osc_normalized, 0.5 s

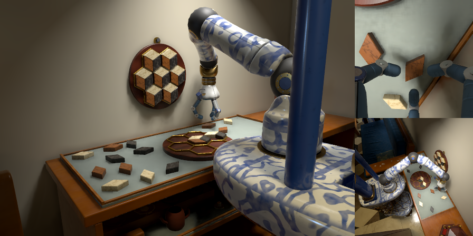R 579 -184 49, -1 1 -100, 99 -10 -1, 47, tips 0 -32 133, 27 16 133, -27 16 132. Base. Camera -343 622 374, 79 -55 -25, -58 -82 -3

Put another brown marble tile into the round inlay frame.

[0.005, -0.004, -0.010, 0.000, 0.000, 0.000, 0.33, 0.000, 0.000, 0.000, 0.000, 0.000, 0.000, 0.000, 0.000, 0.000, 0.000, 0.000, 0.000]
